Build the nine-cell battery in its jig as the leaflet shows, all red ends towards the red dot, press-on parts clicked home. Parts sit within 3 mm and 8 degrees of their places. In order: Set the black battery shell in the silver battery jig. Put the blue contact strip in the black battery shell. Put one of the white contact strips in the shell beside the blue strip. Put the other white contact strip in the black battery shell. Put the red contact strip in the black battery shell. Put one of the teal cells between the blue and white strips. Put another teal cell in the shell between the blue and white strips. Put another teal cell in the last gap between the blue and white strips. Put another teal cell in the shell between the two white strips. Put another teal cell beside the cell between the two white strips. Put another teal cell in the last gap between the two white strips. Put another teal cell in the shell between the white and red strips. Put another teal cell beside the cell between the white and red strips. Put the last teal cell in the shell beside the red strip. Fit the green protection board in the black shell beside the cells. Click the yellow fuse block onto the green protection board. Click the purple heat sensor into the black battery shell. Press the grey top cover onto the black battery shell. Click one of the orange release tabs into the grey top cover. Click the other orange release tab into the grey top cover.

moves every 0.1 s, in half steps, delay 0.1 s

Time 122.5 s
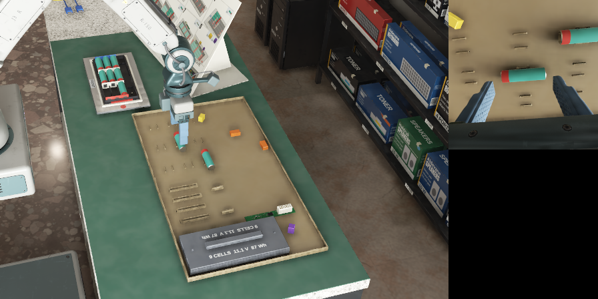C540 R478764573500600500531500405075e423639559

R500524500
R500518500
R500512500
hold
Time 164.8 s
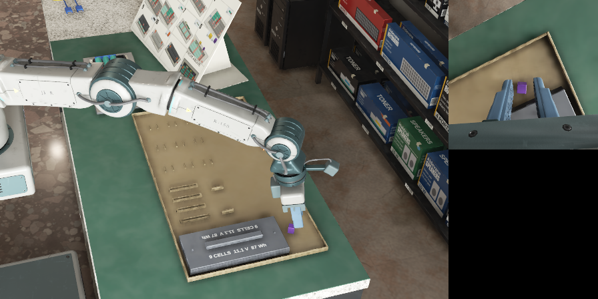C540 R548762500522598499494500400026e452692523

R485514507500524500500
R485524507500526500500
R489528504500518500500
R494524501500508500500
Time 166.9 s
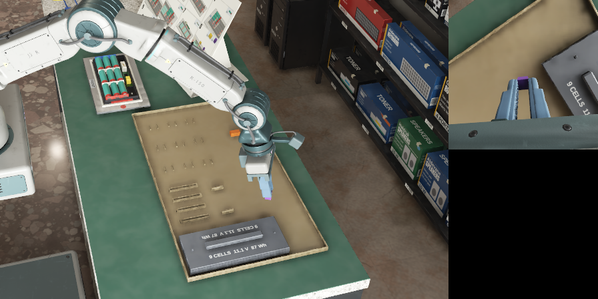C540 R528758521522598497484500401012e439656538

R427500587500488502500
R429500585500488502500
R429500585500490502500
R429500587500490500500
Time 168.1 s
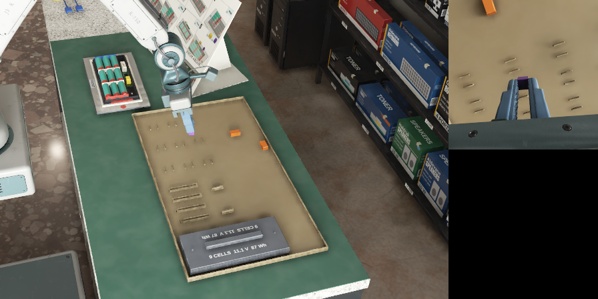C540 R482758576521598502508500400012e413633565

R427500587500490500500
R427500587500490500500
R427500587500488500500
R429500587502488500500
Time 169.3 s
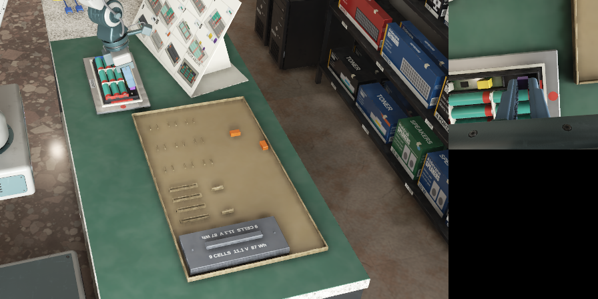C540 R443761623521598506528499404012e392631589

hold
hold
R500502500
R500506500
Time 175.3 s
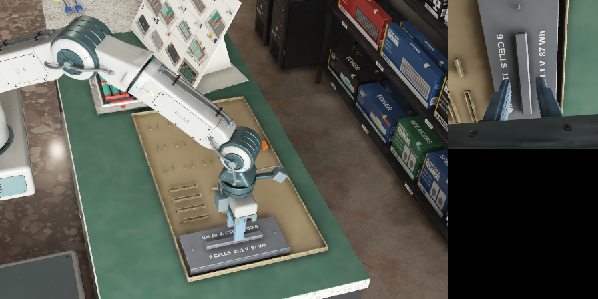C540 R513761489500600500531500405032e438664515

hold
hold
hold
R500512500
R500522498500502500500
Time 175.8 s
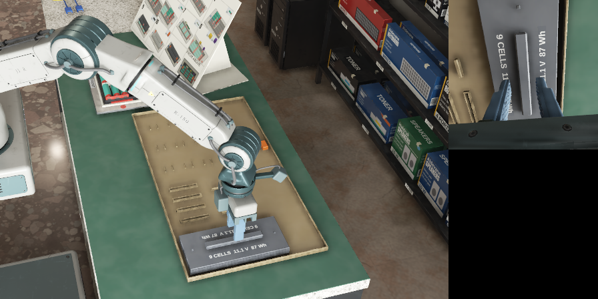C540 R513761489500600500531500405032e438665515

R499528496
R500524498
R500518500
R500512500
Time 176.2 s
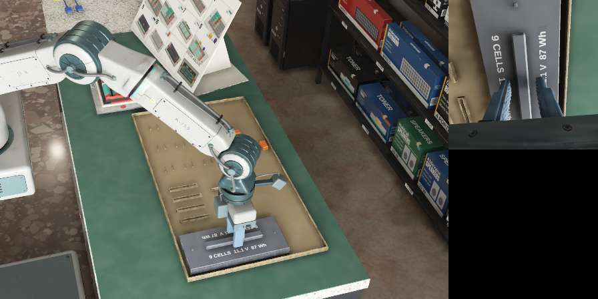C540 R513767488500600500530500405032e439667515

R500506500
hold
hold
R498500500500500500468
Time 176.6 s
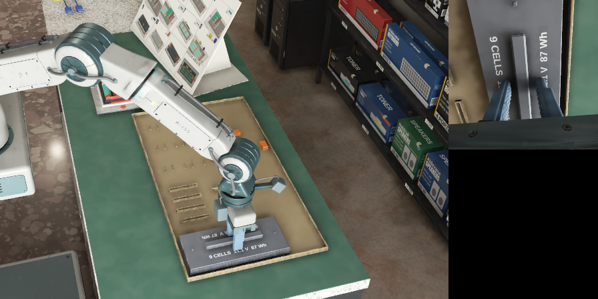C540 R513768488500600500530500405032e439668515

hold
hold
hold
R500494500
R500476502
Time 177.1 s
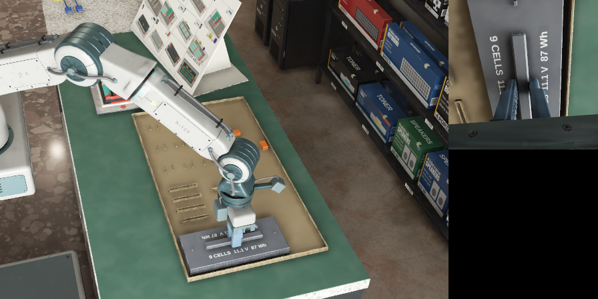C540 R512768488500600500530500405015e439667515

R498456509500498500500
R480446536500490500500
R464448568500480500500
R452464589500474500500
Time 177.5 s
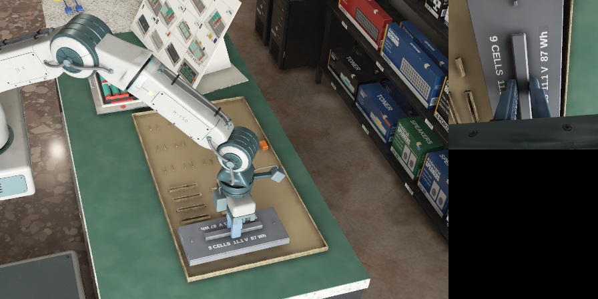C540 R510759493500600500535500406015e434657519

R447482598500472502500
R448492600500470502500
R448494602500470500500
R446498602500470500500
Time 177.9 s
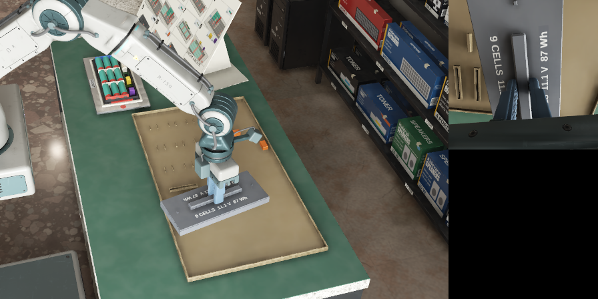C540 R499755514500600500554500416015e427645528

R446500602500470502500
R446500600500470502500
R446498600500470500500
R446498600500472500500
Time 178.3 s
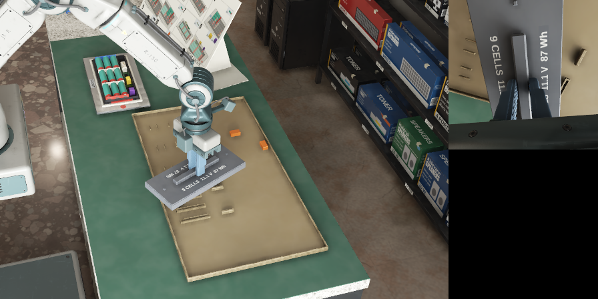C540 R487755535500600500571500430015e421637536

R446498602500472500500
R446500602500470502500
R446500602500470502500
R446500600500470500500
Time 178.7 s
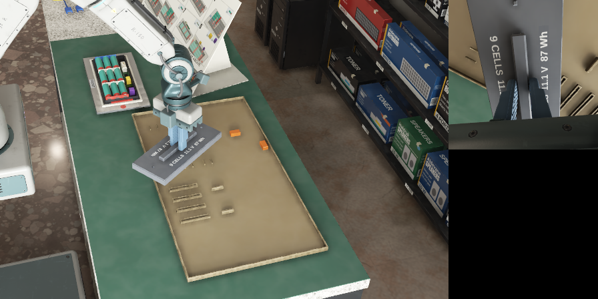C540 R477755554500600500583500444015e417634543

R446500600500470500500
R446498602500472500500
R446498602500472502500
R446498602502470502500
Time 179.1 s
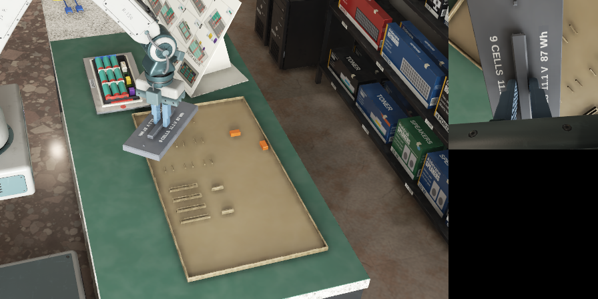C540 R466755575500600500593500464015e413631551

R444500600502470500500
R446500600500470500500
R446500602500470500500
R446500602500472500500
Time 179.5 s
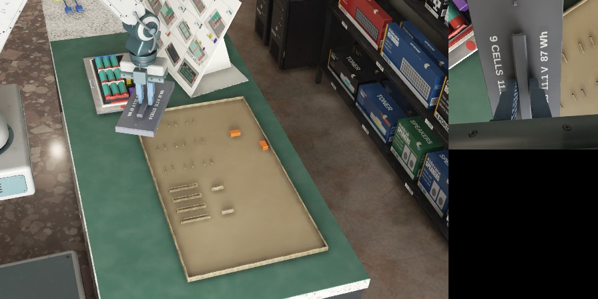C540 R453755600500600500599500488015e410630563

R444498600500472500500
R444500600500470500500e502510540
R446502600502470500500
R448504600502472502500
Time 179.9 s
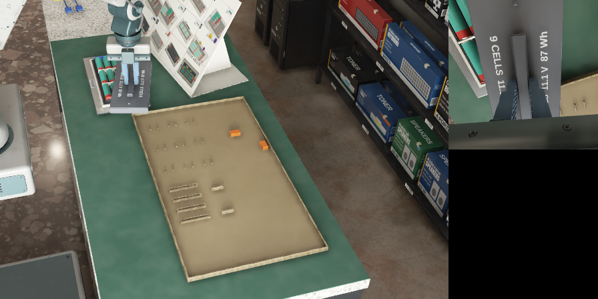C540 R443755618500600499600500507015e409631570

R449506595500472502500
R459516575500478500500
R473520548500486500500
R488514521
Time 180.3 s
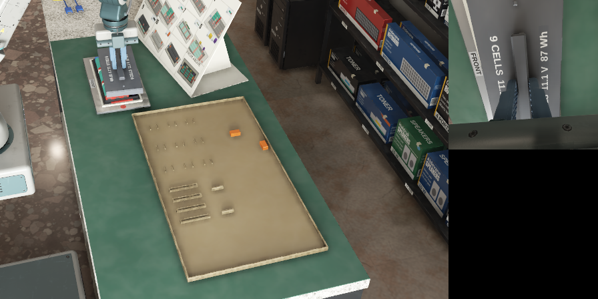C540 R433757638500600500597500526015e410636580

R497504507502498500500
hold
hold
R500500498
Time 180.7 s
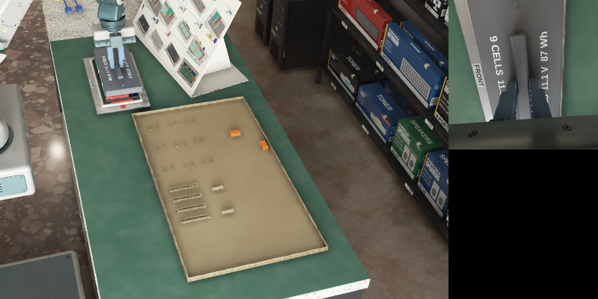C540 R431759641500600500596500529015e411637583

R495502497
R491504498
R489504498
R491506498
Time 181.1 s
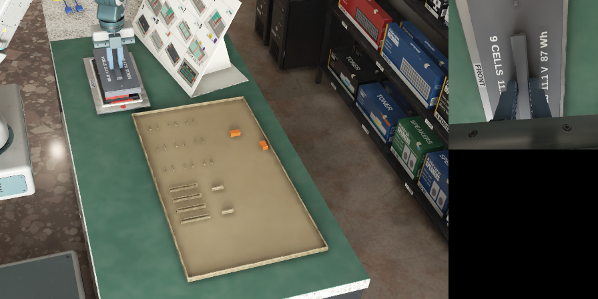C540 R430760640500600500596500529015e410637583

R495508497
R500510498
R500510500
R500510502
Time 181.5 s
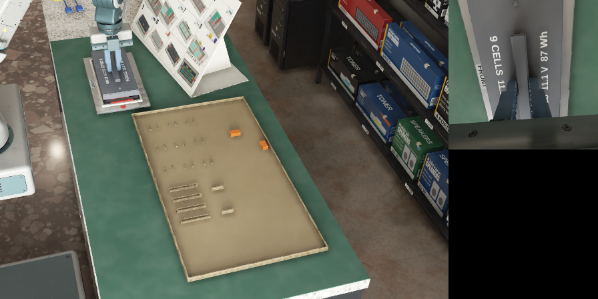C540 R429761640500600500596500529015e411637584

R500512500
R500512500
R500512500
R500510500
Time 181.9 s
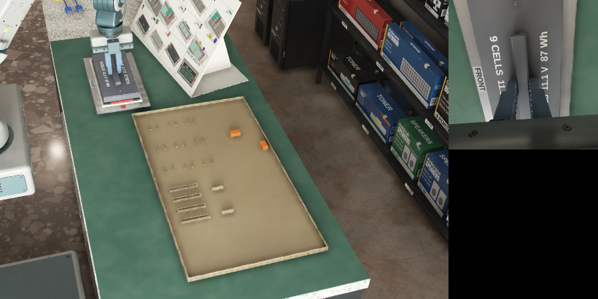C540 R429764640500600500596500529015e412639585

R500516498498500500500
R500520498
R500524498
R500528500
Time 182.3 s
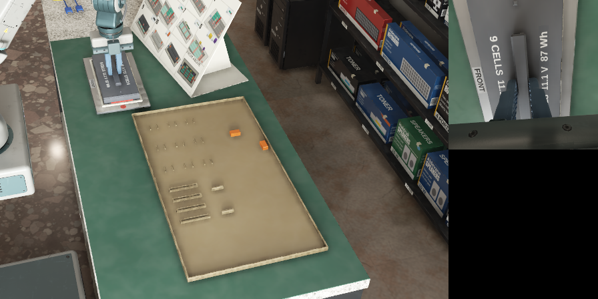C540 R429764640500600500596500529015e412639585

R500500502500500500500
R500500500
hold
hold
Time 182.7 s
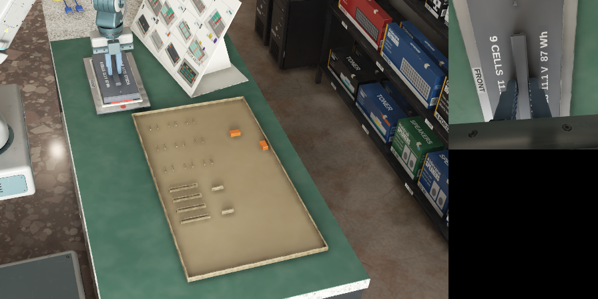C540 R429764640500600500596500529015e412639585

hold
hold
R500502498500500500523
hold
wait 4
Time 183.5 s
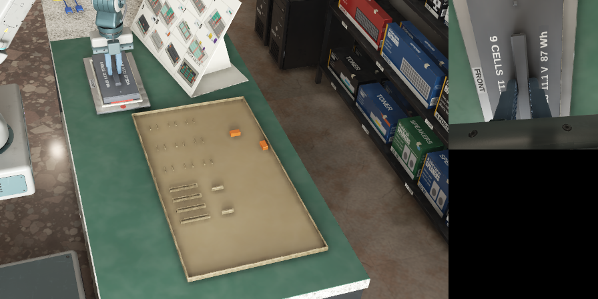C540 R429764640500600500596500529015e412639585

hold
hold
R502494500
R507478495
